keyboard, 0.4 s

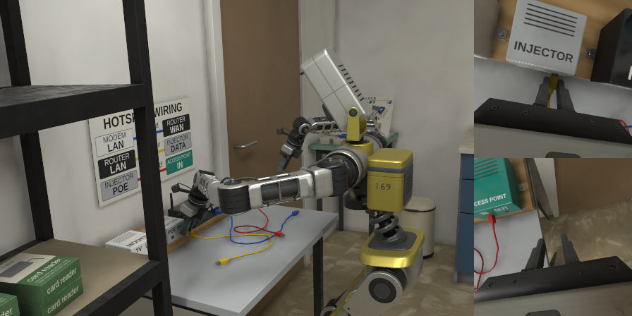R 166 525 1990, -40 89 23, 50 0 87, 31. L -205 613 1550, -38 90 21, 50 0 87, 15. Base. Camera 1476, -1 23 97, 100 5 0

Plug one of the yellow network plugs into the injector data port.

L> a5 r1 w3 x15
